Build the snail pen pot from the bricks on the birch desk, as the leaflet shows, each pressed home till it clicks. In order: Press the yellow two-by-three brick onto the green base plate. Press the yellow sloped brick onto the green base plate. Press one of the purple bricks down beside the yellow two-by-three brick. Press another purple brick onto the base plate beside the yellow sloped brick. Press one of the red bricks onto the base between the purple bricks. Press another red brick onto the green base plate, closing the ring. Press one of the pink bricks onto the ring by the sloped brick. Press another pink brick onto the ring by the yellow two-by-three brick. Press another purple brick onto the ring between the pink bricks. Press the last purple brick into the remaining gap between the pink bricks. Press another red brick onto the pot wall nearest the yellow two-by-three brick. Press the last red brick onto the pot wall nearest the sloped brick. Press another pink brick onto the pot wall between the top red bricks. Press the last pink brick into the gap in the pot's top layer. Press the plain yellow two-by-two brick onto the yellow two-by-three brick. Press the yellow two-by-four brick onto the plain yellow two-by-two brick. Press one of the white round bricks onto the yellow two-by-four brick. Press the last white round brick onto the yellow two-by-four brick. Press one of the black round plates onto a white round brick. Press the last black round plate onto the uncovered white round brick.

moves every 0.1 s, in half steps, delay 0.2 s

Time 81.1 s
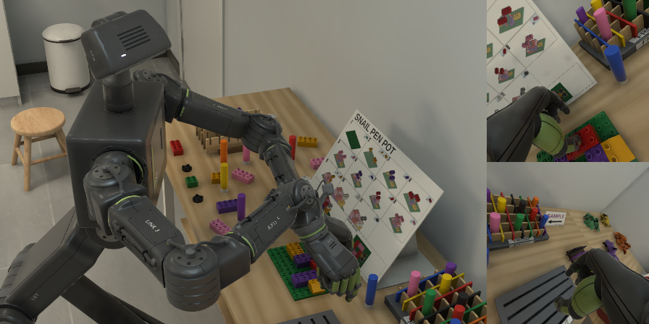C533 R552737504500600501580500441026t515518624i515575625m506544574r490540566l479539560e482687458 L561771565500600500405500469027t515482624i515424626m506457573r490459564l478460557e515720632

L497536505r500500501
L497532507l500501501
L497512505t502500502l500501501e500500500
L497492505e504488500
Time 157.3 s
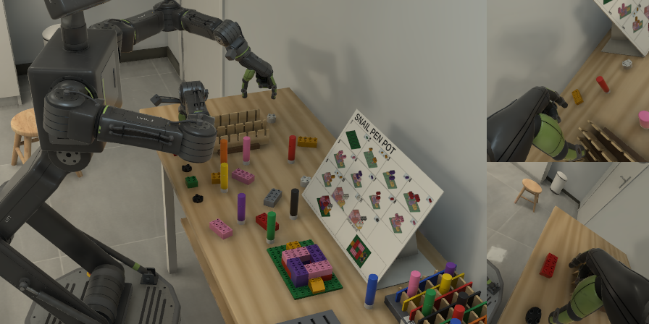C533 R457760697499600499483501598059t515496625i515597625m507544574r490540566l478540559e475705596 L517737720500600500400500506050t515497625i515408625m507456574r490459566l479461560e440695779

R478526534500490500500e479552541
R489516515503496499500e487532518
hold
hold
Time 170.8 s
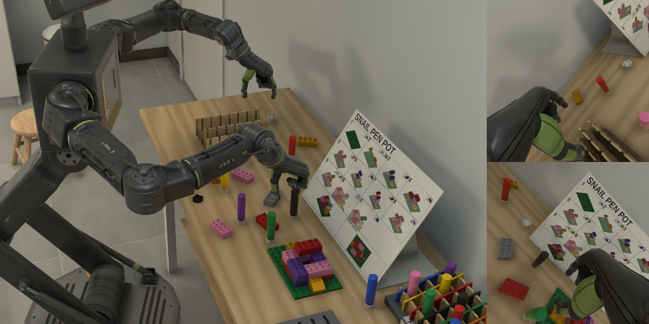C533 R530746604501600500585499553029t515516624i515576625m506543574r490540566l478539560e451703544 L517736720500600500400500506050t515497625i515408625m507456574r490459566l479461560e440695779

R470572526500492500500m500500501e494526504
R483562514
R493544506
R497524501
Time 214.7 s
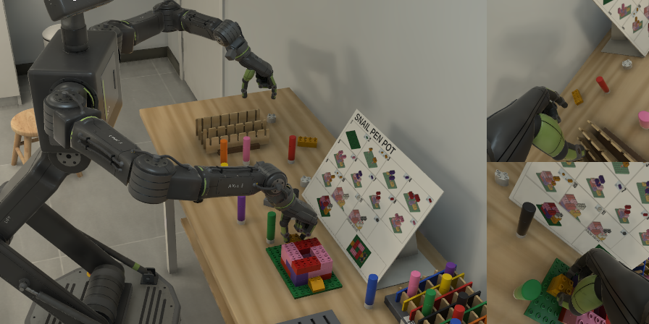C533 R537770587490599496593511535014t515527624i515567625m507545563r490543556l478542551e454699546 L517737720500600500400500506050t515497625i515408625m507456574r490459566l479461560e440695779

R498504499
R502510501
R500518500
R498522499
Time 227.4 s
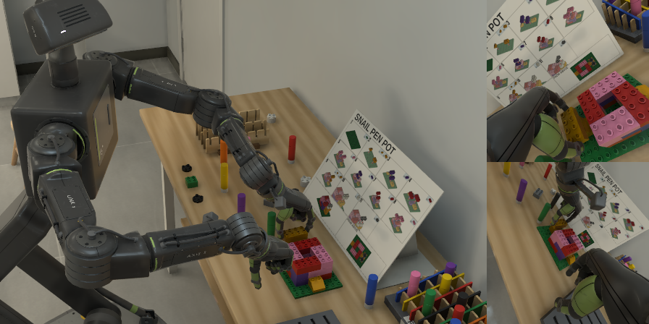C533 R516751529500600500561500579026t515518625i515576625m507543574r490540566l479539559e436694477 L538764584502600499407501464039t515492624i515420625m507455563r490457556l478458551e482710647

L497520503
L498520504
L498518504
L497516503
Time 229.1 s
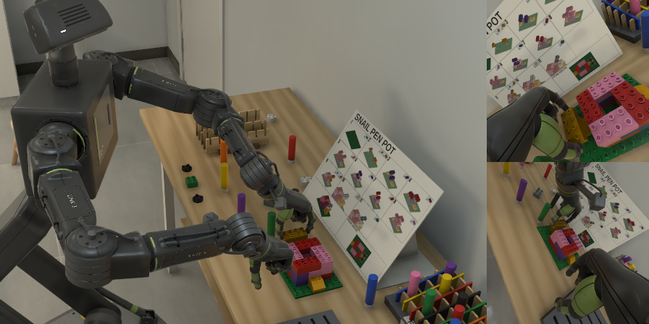C533 R517751529500600500561500579026t515518625i515576625m507543574r490540566l479539559e436693477 L538765584501600499407501464043t514494624i515417625m507455563r490457556l478458551e482709647

L495430579500486500500i500496500m500500506r500502507l501502506
L496456557499490502500m500500506r500501504l500500503
L497484521m500500505r500499503l500500503
Lm500501504r500500502l500500502
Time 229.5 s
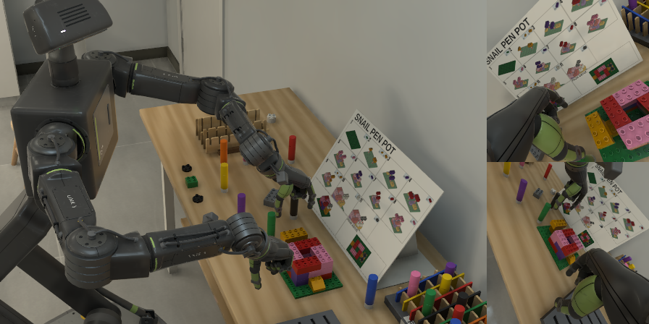C533 R516751529500600500561500579026t515518625i515576625m507543574r490540566l479539559e436693477 L537751595502600499409501458052t514499624i515408625m507456568r490459560l478460555e484704658

Lr500500502
L498496510500498500500t501494500i500506500r500501503l501501502e501490507
L495484555501488498500t501498500i500502500r500501502
L493474600501480498500t501490500i501510500m500500499r500501500l501500500
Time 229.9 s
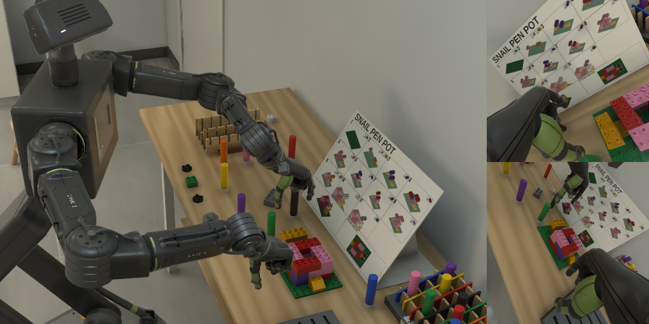C533 R517751529500600500561500579026t515518625i515576625m507543574r490540566l479539559e436693477 L537749597501600499410501457051t514498624i515409625m507457574r490459564l478460558e484703659

L491476619500478500500t500496500i500504500m500500501r500501500l500500501
L491486626499476502500t500496500i500504500
L491494626501476503500i500501500e478494587
L492498624502478501500t500490499i500511499m500500498r500499499l500500499
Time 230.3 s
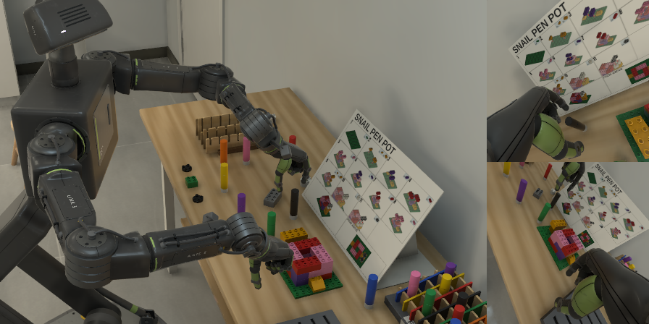C533 R516751529500600500561500579026t515518625i515576625m507543574r490540566l479539559e436693477 L536745615502600499416502446039t515491624i516417626m507457574r490460566l479461559e483701673

L492500624502478501500t500497500i500502500m500499500r500499500l501500500
L492502624500476500500t500492499i500507499m500500499r500500499l500500499
L491502626500476500500t500503500i500495500m500500501r500500501l501500500e457498575
L491502626500476500500e454494571
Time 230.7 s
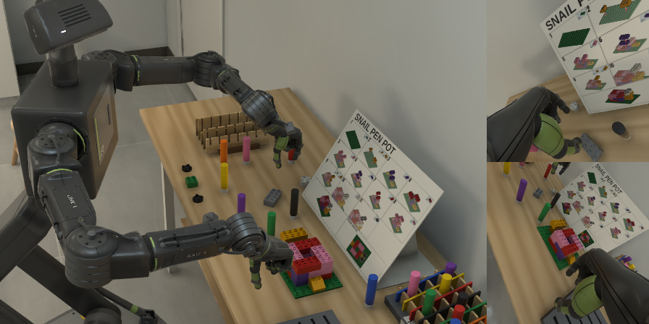C533 R516751529500600500561500579026t515518625i515576625m507543574r490540566l479539559e436694477 L535745642501600500426501432030t515485624i515424625m507457573r490460565l479461559e477701693

L492502624500478500500e456490561
L491504626501478503500
L492506624500476500500
L492512624500476500500
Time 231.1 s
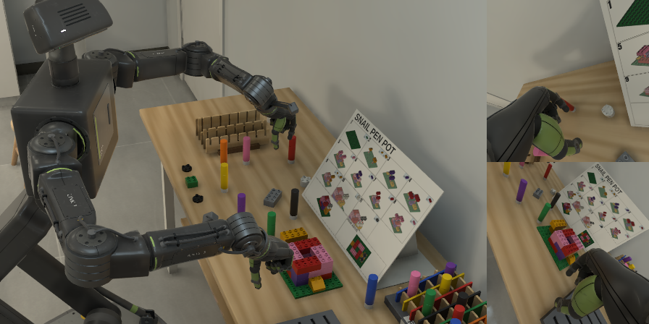C533 R516751529500600500561500579026t515518625i515576625m507543574r490540566l479539559e436694477 L533746670501600500440501420034t515487624i515419625m507457574r490460566l479461559e467700709

L492518622500478500500
L491522619500478500500e463496532
L491526621502478501500
L491524619501478498500
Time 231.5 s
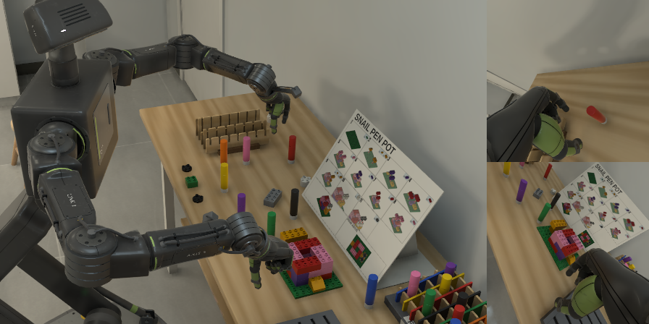C533 R516751529500600500561500579026t515518625i515576625m507543574r490540566l479539559e436693477 L532749697501600500454500411035t515488624i515419625m507457574r490460566l479461559e456700719

L491526619501476498500
L491524621500476500500
L491524619500478500500
L491524619503478499500e500502500
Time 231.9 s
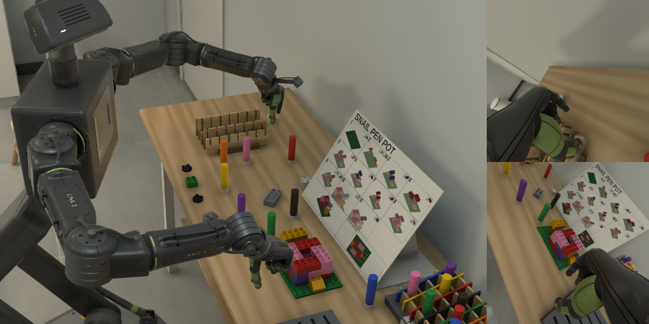C533 R516751529500600500561500579026t515518625i515576625m507543574r490540566l479539559e436694477 L531755724501600500471500404035t515488624i515419625m507457574r490460566l479461559e449701724

L494522605503480499500e507498494
L493520592501482498500
L494522566500488500500
L497522540500492500500
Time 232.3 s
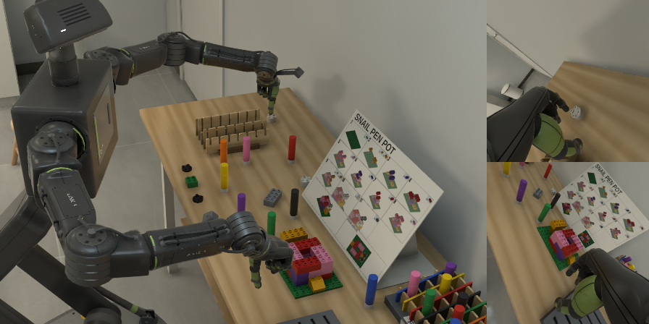C533 R516751529500600500561500579026t515518625i515576625m507543574r490540566l479539559e436693477 L529761750500600500487500401035t515488624i515419625m507457574r490460566l479461559e448701725

L499514517
hold
hold
hold
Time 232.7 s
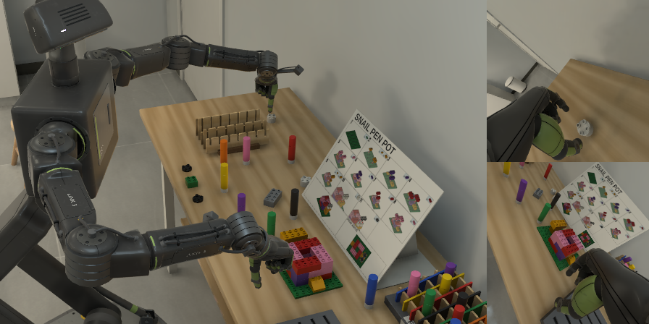C533 R517751529500600500561500579026t515518625i515576625m507543574r490540566l479539559e436694477 L528766760500600499494499400035t515488624i515419625m507457574r490460566l479461559e451703723

hold
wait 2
L501498498
hold
L499496497
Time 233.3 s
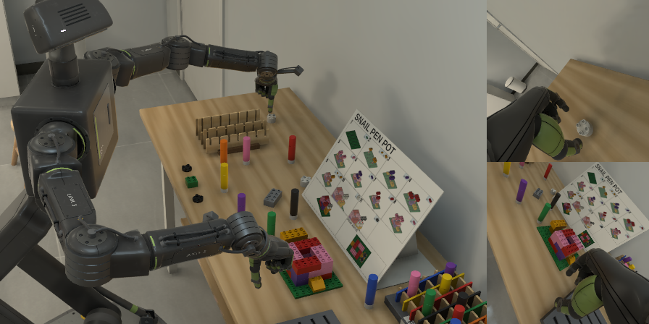C533 R516751529500600500561500579026t515518625i515576625m507543574r490540566l479539559e436694477 L528766760500600500494500400035t515488624i515419625m507457574r490460566l479461559e451703723

hold
hold
L502522496502502501500t500494500i500505500
L504548495503504499500
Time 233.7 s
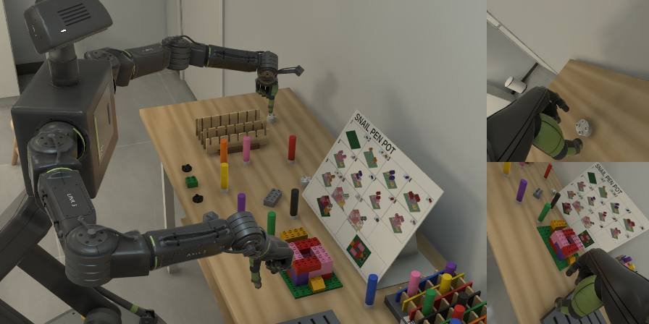C533 R516751529500600500561500579026t515518625i515576625m507543574r490540566l479539559e436694477 L529766760500600500494500400035t515488624i515419625m507457574r490460566l479461559e451703722

L504550495i500505500
L500536500t500496500i500504500
L498516499500500500500i500504500
Lt500497500i500504500
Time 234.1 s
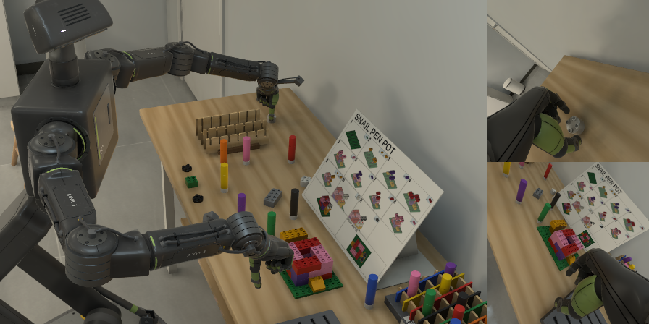C533 R517751529500600500561500579026t515518625i515576625m507543574r490540566l479539559e436694477 L530775759500600501492501400027t515482624i515424625m507457574r490460566l479461559e453707720

Lt500497500i500504500
Lt500496500i500504500
Li500504500
Lt500496500i500504500
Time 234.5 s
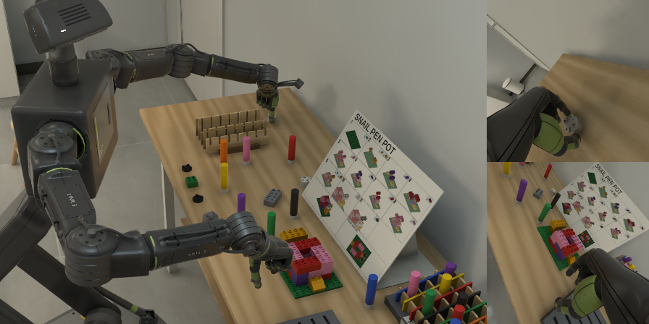C533 R516751529500600500561500579026t515518625i515576625m507543574r490540566l479539559e436694477 L530776759500600501492501400020t515478624i515429625m507457574r490460566l479461559e454708720

Li500504500
Lt499500500i500501500
Lt500491498i501509498m500500498r500500499l500500499
Lt501482495i502517494m500500497r500500497l500500497
L499494497t502476493i503523492m500500497
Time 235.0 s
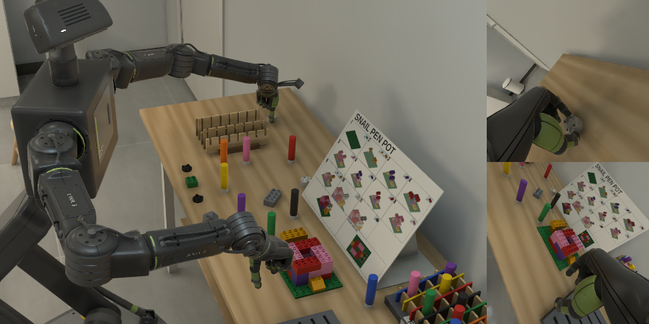C533 R516751529500600500561500579026t515518625i515576625m507543574r490540566l479539559e436694477 L530776759500600501492501400017t515476624i515432626m507457574r490460566l479461559e454708720

L499472488500502500500i503521493m500500497r500500497l501500497
L498448471500506500500t503476493i504522493m500500497r500500497l501500498
L500436438498512499500m500500497l500500498
L501434406497518501500t502477493m500500497r500500497l500500498
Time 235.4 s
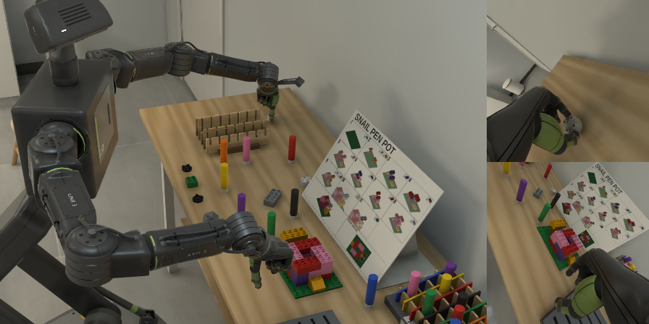C533 R517751529500600500561501579026t515518625i515576625m507543574r490540566l479539559e436694477 L530773758500600501491501400014t515474624i515434625m507457570r490460563l479461556e453707720

L502440391497520501500e488476512
L502446386497522501500m500500497r500499497l500499498e497478505
L501456384497522503500
L502466380495522502500t503477493m500500497r500499498l500499498
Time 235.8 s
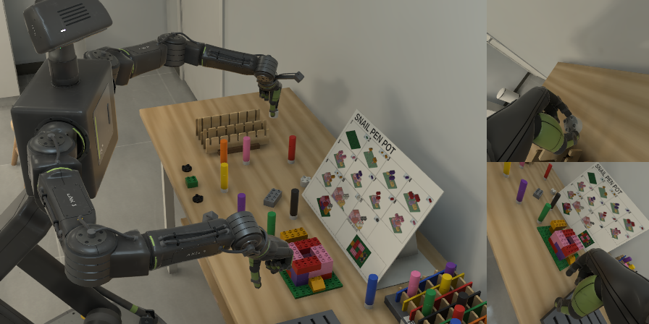C533 R516751529500600500561500579026t515518625i515576625m507543574r490540566l479539559e436693477 L530759737500600500477500403014t515474624i516434625m507457567r490460559l479461554e448702725

L504468376496524500500
L504468376497524501500m500499498r499499498l500499499
L503472378497522503500e536494475
L502474376497524503500
